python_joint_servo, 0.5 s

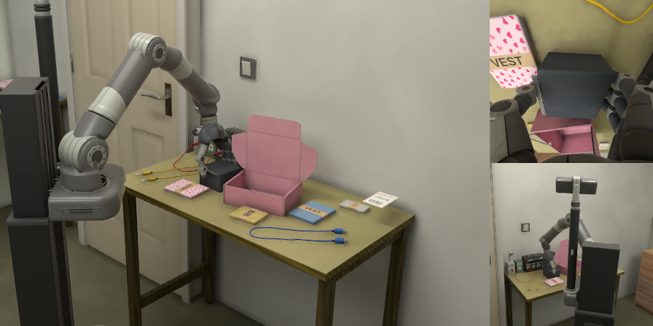R joints -47 40 5 91 -36 61 6, 478 428 68, 14 -15 -98, 76 65 1, 111, tips 0 -66 176, 30 68 178, 0 68 178, -30 68 178. Torso joints 709. Camera 407 -1860 987, 7 93 -37, 100 -7 2
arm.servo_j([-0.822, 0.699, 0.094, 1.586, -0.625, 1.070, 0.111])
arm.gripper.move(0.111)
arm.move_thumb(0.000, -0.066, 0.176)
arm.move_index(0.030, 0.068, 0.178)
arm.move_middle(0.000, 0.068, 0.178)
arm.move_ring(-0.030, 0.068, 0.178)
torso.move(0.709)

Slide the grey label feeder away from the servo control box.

arm.servo_j([-0.817, 0.691, 0.091, 1.602, -0.623, 1.073, 0.112])
arm.gripper.move(0.096)
arm.move_thumb(0.000, -0.056, 0.177)
arm.move_index(0.030, 0.059, 0.180)
arm.move_middle(0.000, 0.054, 0.179)
arm.move_ring(-0.030, 0.058, 0.179)
